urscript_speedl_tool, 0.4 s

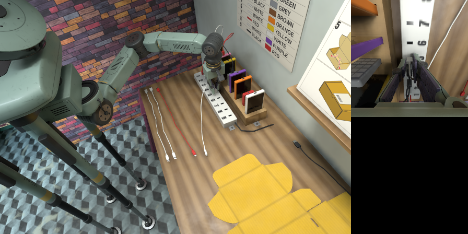R 38 731 773, -3 100 8, -95 0 -30, 14. Base. Camera 798, -16 75 64, 98 20 0

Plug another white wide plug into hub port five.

speedl(in_tool([0.000, 0.000, 0.000, 0.00, 0.00, 0.00]), a=5)
rq_move(195)
set_base([0.000, 0.000, 0.000])
